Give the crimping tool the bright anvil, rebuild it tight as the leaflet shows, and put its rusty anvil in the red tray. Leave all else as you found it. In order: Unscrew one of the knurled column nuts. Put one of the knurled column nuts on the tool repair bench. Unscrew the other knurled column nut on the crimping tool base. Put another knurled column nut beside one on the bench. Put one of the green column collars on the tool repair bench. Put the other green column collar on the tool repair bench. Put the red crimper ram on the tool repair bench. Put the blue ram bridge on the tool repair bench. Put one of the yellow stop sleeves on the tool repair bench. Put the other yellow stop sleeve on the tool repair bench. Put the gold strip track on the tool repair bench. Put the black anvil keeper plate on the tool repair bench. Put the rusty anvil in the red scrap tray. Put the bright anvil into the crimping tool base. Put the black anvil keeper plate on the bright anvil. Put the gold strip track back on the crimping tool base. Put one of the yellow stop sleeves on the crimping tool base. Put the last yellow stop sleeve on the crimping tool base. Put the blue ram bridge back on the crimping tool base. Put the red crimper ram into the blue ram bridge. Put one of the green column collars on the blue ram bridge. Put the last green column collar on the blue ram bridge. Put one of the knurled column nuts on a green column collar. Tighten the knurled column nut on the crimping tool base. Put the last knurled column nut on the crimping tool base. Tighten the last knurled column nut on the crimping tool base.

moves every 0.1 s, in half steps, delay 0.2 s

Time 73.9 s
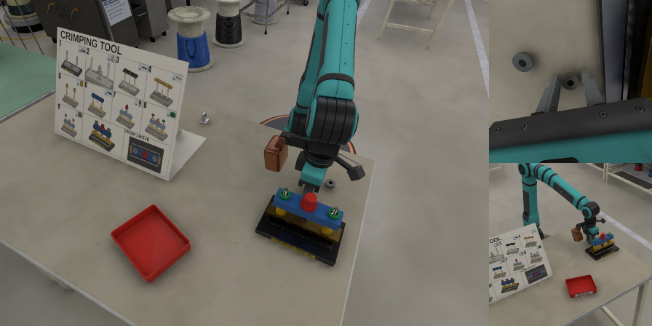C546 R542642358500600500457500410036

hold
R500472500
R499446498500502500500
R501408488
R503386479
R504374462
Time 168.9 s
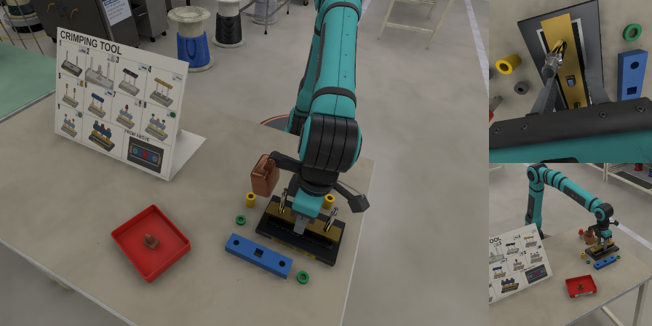C546 R534634333500600500457500410046

hold
R500470500
R498440501
R495404504
R487388510
R470382521
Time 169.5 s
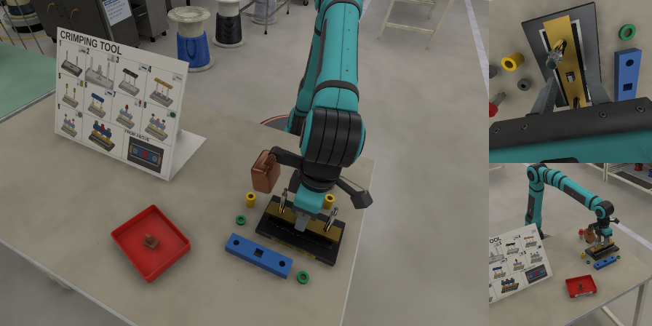C546 R533629333500600500457500410046

R449388533500500500489
R423420548
R404458559
R398510564
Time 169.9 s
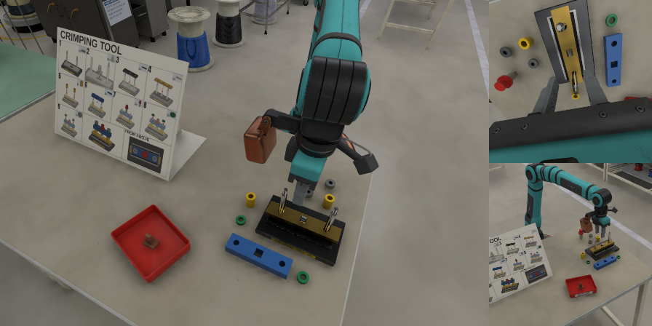C546 R528610337500600500457500410035

R403550562
R422584550
R442602536
R466596523
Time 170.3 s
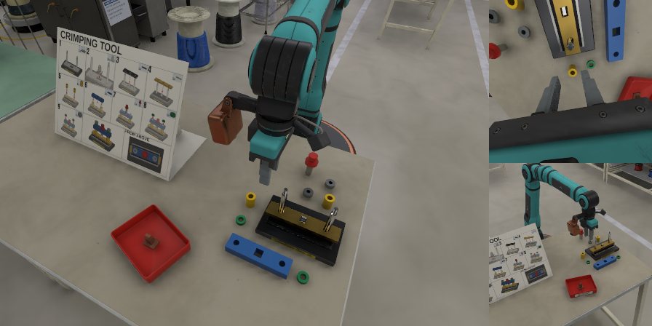C546 R512611347501600500457500410035

R482578513
R494544507
hold
R501502502
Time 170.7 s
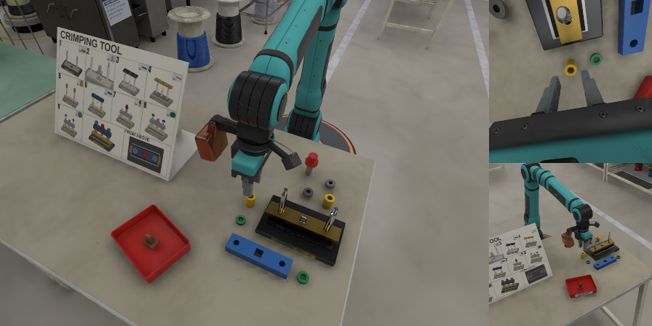C546 R505627350500600500457500410035

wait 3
R501498502
hold
R503498501
hold
hold
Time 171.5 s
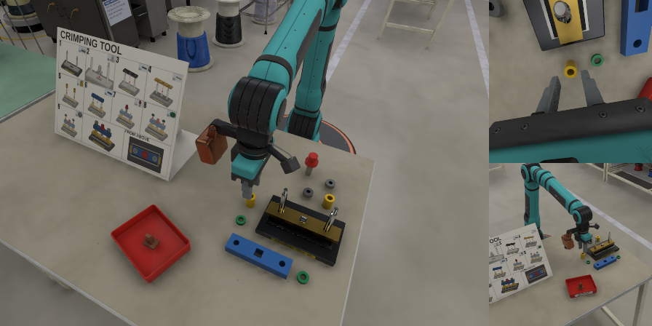C546 R505629350500600500457500410035

hold
R501518502
R501538502
R501548502
R500540500
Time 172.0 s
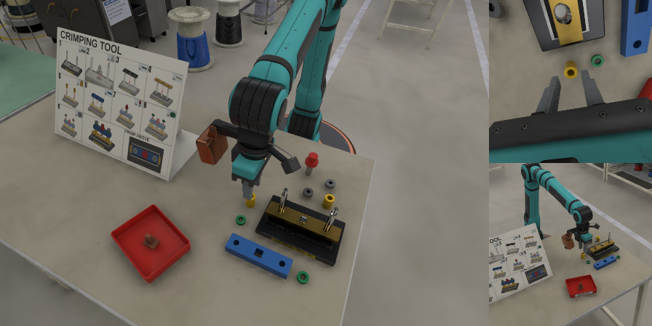C546 R505629350500600500457500410035

R501522502
hold
hold
hold
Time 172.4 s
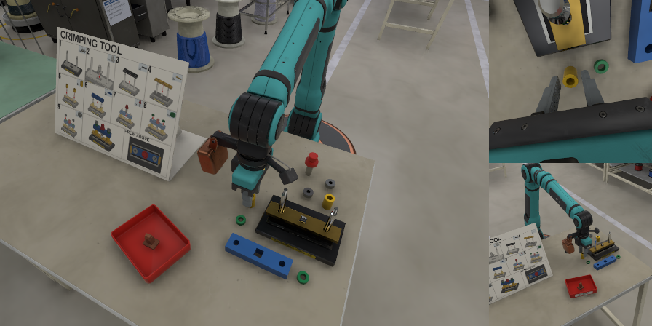C546 R505637350500600500457500410035

hold
R499498503498502501465
hold
hold
R501498502500500500500
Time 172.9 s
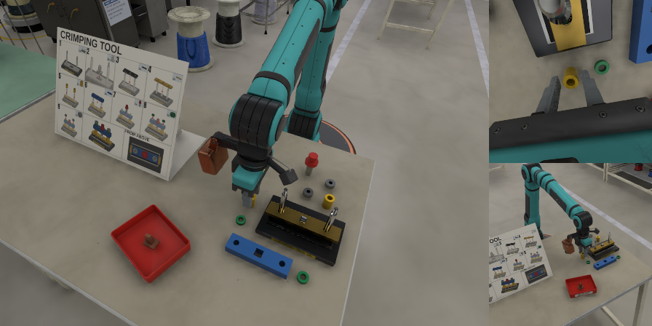C546 R505637350500600500457500410033

R500484500
R502460499
R505424497
R513392494
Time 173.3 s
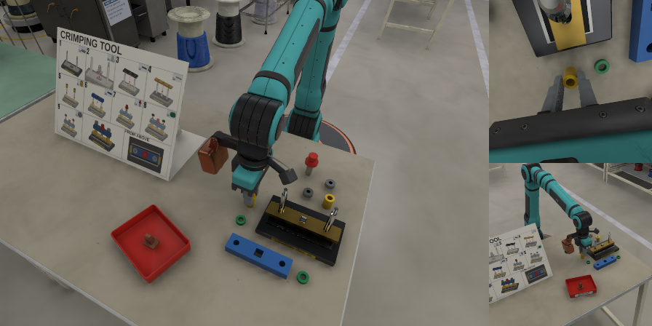C546 R505637350500600500456500410023

R523374487
R534368479
R550378469
R566394457
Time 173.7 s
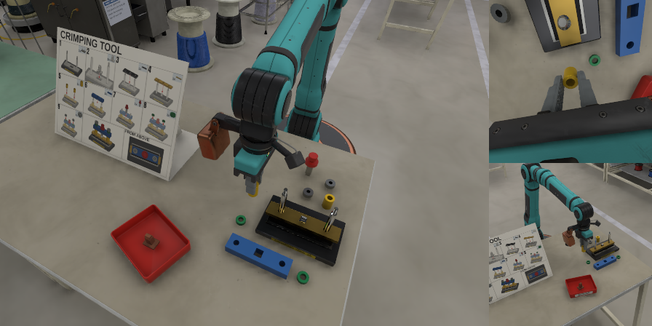C546 R507622349500600500456500410023

R571428454
R562470459
R542500473
R523508487
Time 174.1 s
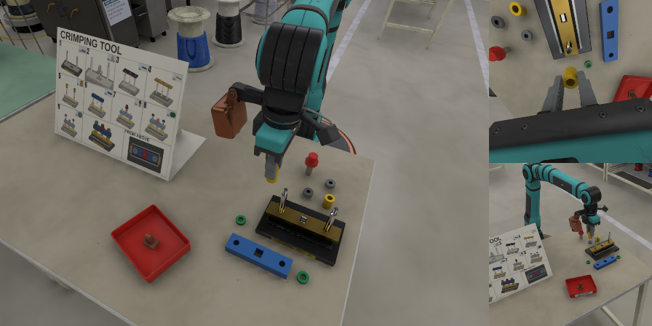C546 R517603342499600500456500410023

hold
hold
hold
hold
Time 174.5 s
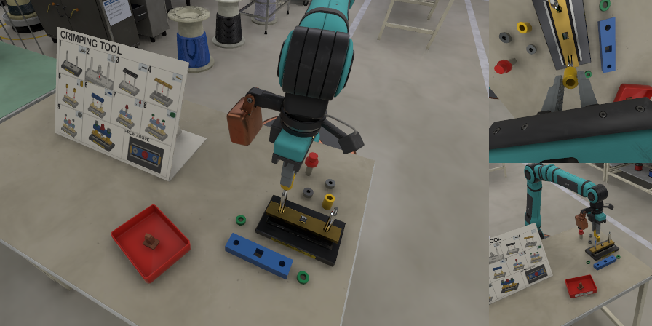C546 R522604339500600500456500410023

hold
R501508502
R501520502
R501538502
R499550503
R499560503
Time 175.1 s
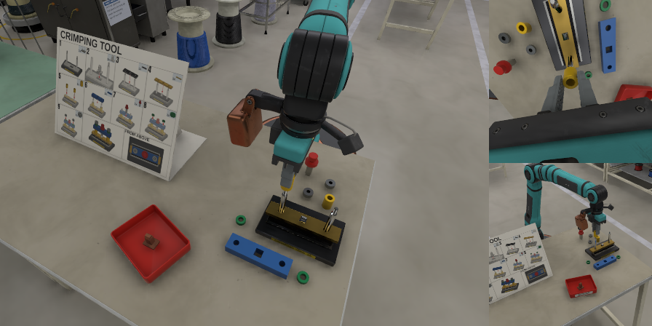C546 R522605339500600500457500410023

R499564503
R501566502
R501564502
R501554502
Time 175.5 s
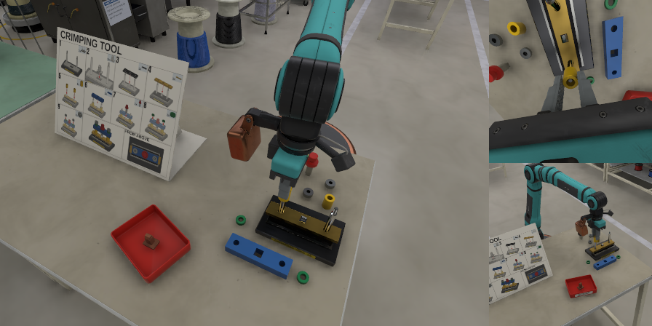C546 R522615338500600500457500410023

R501540502
R499522503
hold
hold
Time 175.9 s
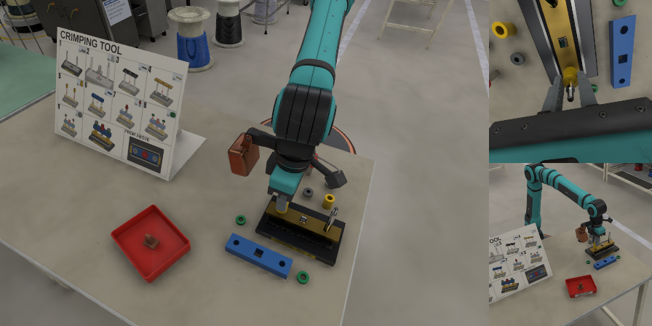C546 R522625338500600500456500410023

hold
R501498502500500500512
hold
hold
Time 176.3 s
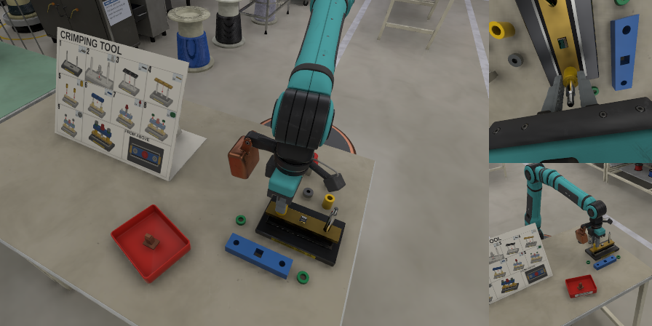C546 R522626339500600500456500410023

hold
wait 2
R499482503
R499464503
R499440503
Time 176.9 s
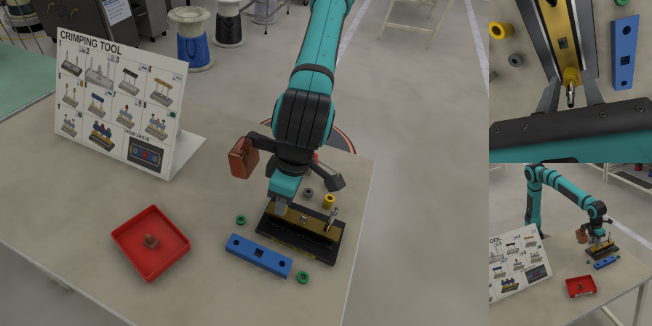C546 R522627338500600500456500410035

R502424504
R512410506
R526410512
R556438524
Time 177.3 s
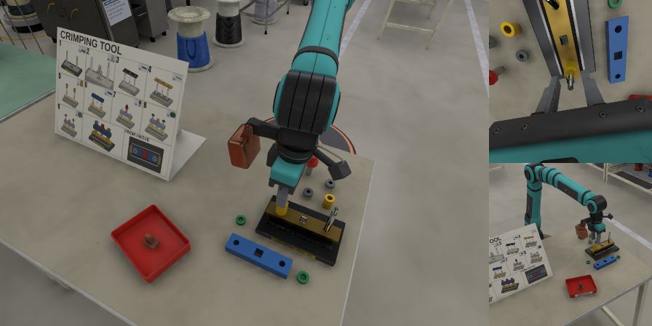C546 R522617339500600500456500410035

R583478533
R601526540
R604558541
R599580539
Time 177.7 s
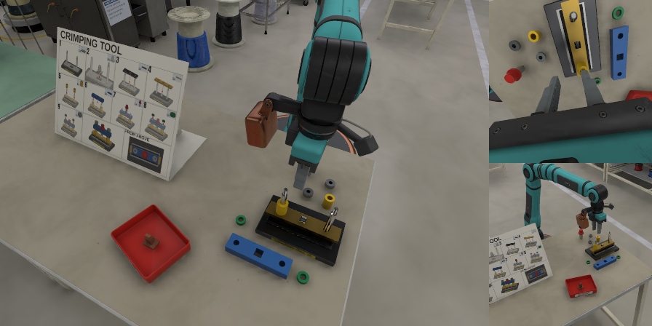C546 R532608342500600500456500410035

R588588535
R567580528
R544566518
R523540511
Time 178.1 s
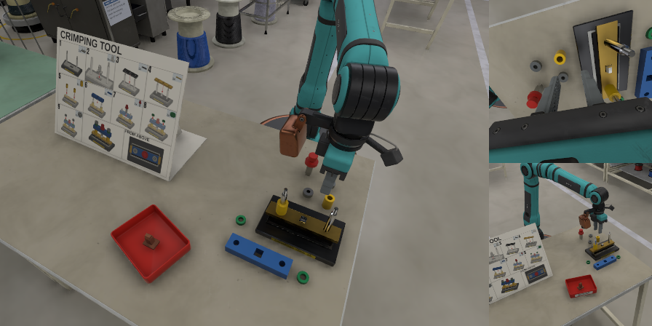C546 R549622348499600500456500410035

hold
hold
hold
hold
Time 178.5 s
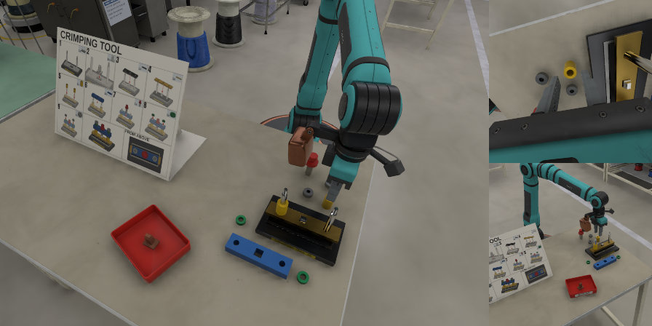C546 R553629350500600500456500410035

hold
R499518503
R499536503
R499546503
R501538502
R502522504
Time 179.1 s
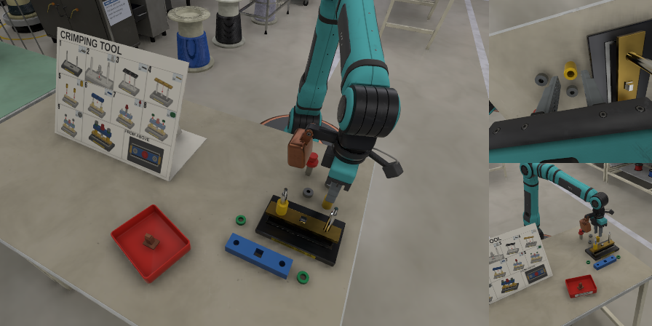C546 R553631350500600500456500410035

R501508502
R499500503
hold
hold
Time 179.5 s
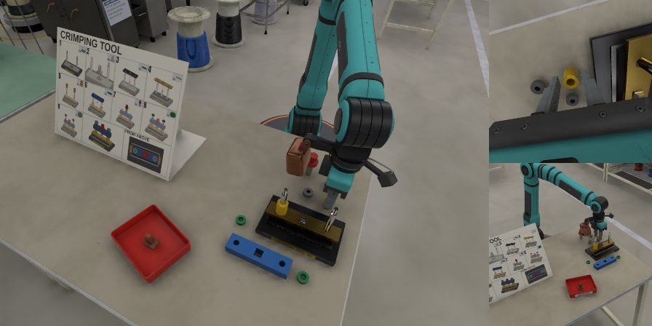C546 R553637350500600500456500410035

hold
R499498503500500500465
hold
hold
hold
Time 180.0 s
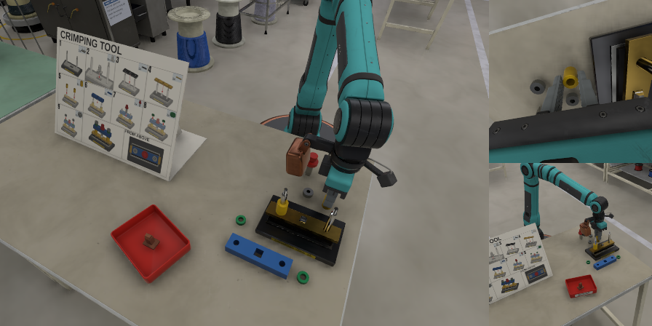C546 R553637350500600500456500410024

R501494502
R500470500
R499440498
R496402491
R490378480
R486368462
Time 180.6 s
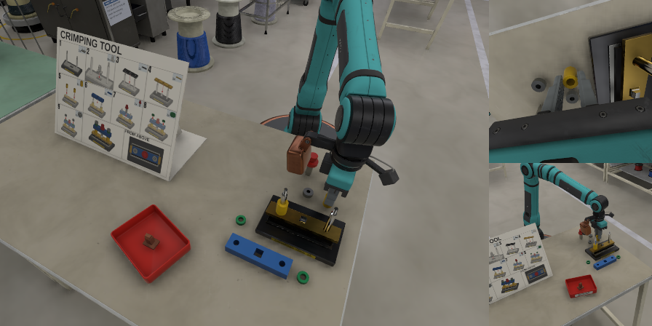C546 R553633350500600500456500410023

R480370445
R474388424
R469414408
R472456414
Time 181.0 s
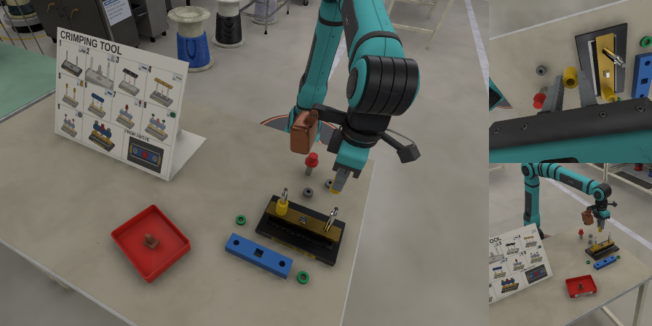C546 R551613344500600500456500410023

R476490432
R485506460
hold
hold
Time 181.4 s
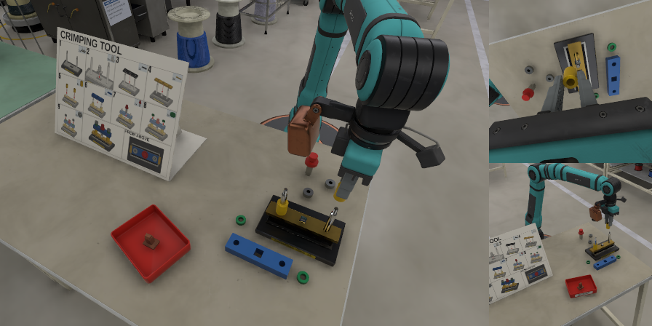C546 R547602330500600500457500410023

R499498503
hold
hold
hold
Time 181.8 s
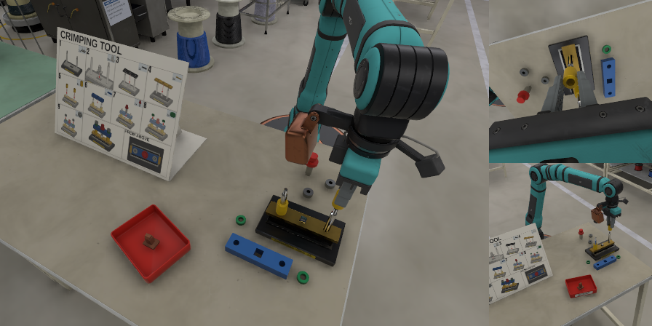C546 R546603327500600500456500410023

hold
hold
R497496504
hold
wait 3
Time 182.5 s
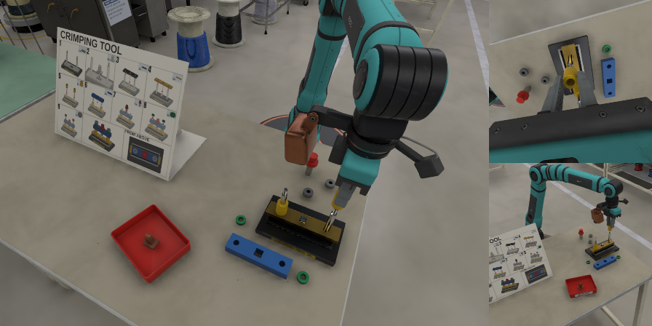C546 R545603327500600500456500410023

R501508502
R501522502
R499540503
R499552503
R499560503
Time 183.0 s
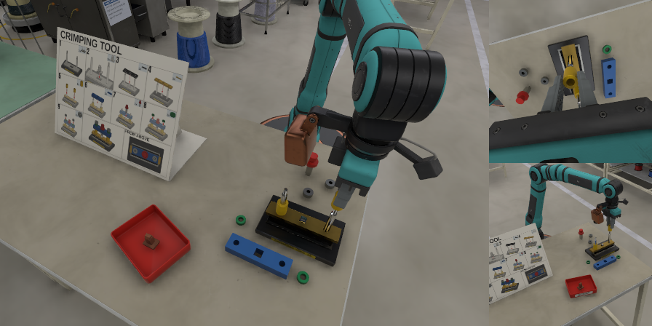C546 R546605327500600500457500410023

R499564503
R499566503
R499564503
R499554503
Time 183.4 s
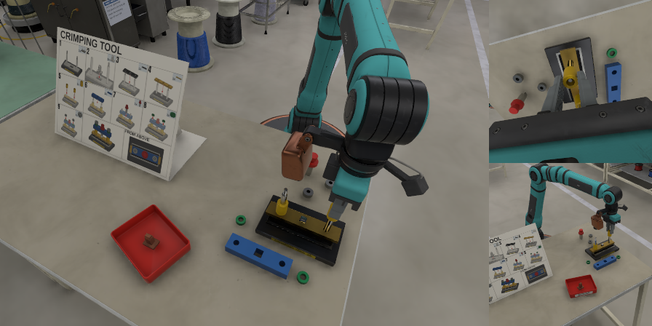C546 R546615327500600500457500410023

R499540503
R499522503
hold
hold
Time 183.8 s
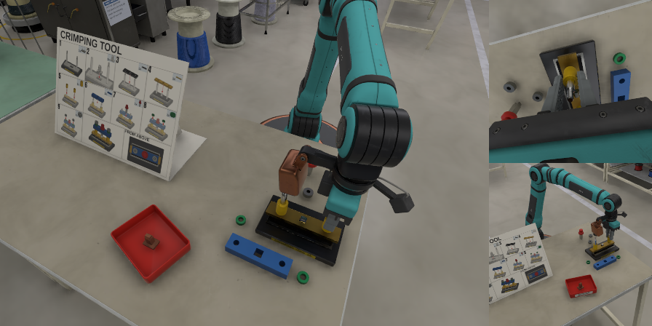C546 R546625327500600500457500410023

R499496503
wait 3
R499498503500500500512
hold
hold
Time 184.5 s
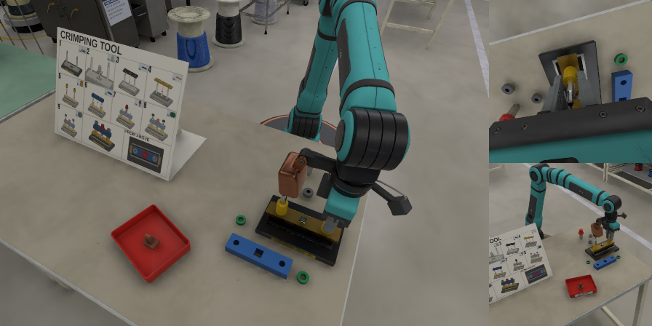C546 R546626327500600500456500410023

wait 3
R499482503
R499466503
R499442503
R496426502499498498513
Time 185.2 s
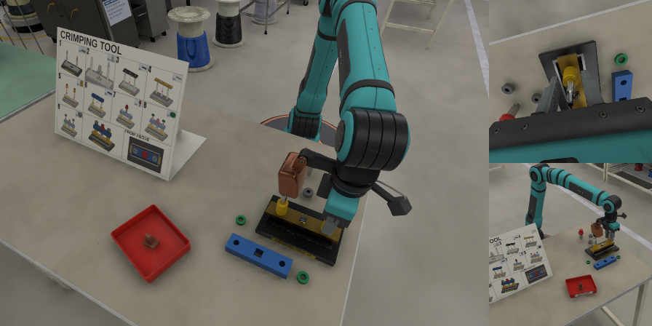C546 R546626327500600500456500410035

R488414499
R473412495
R447438487500500500500
R422472480
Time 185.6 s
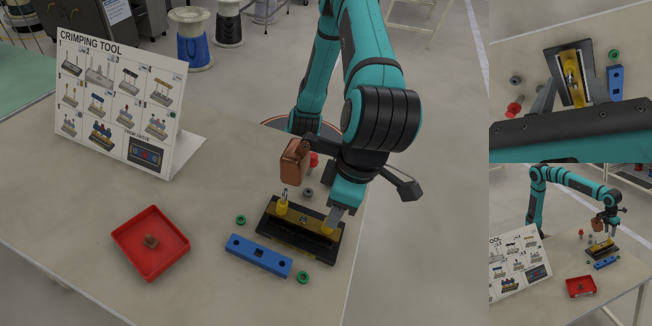C546 R545615327500600500457500410048

R403514473
R398542471
R398562471
R403572473
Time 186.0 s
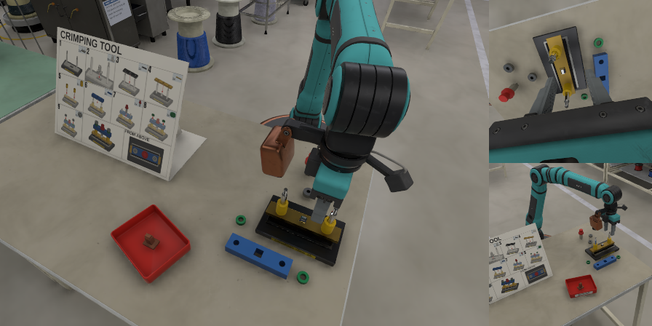C546 R534608324501600500457500410048

R411578476
R422578480
R441570484
R460556490
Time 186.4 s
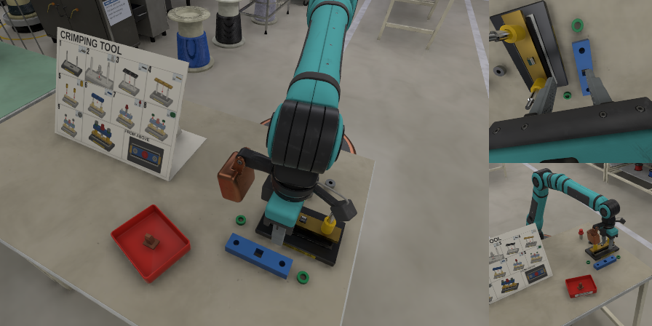C546 R517620319501600500457501410048

R480534496
hold
hold
hold
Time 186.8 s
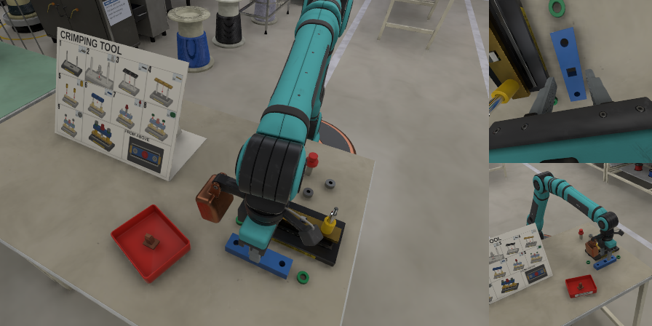C546 R509631316501600500457501410048

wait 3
R501498502
hold
hold
R501520502
R501542502
R501554502
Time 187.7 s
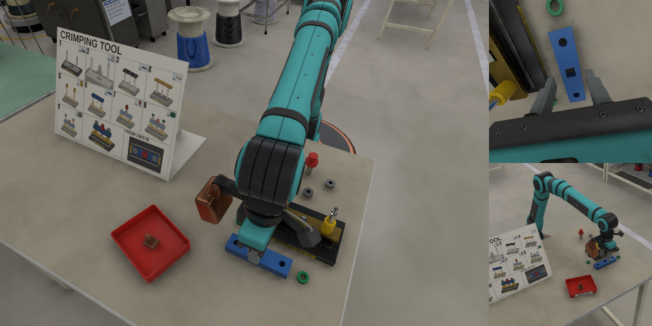C546 R509632316500600500457500410048

R500546500
R499526503
hold
hold
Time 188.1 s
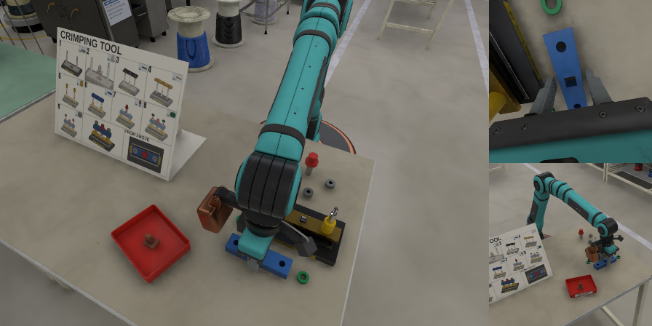C546 R509640316500600500457500410048

hold
R501498502500500500460
R501498502500500500460
R501498502500500500460
R501498502500500500490
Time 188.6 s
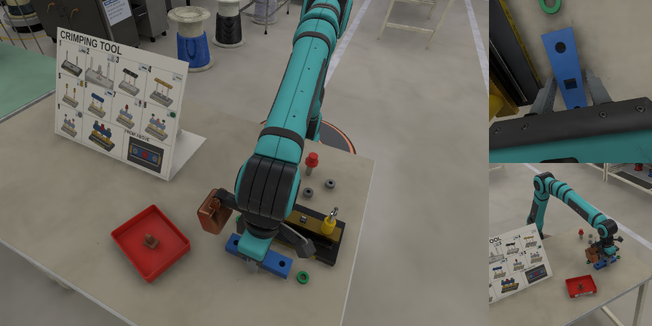C546 R509641316500600500457500410047

R501494502500500500490
R502474504500500500490
R505448506
R513414514
R526390521
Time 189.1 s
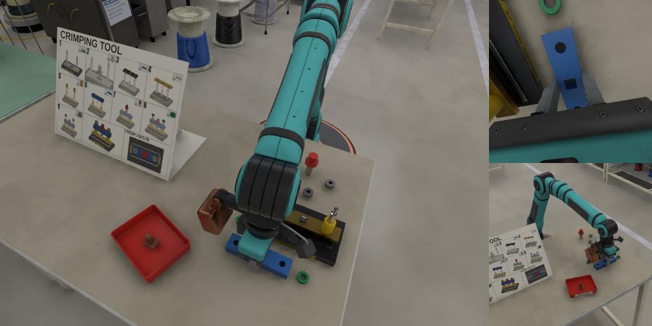C546 R509641316500600500457500410036

R541380529
R553382537
R564392547
R571402552
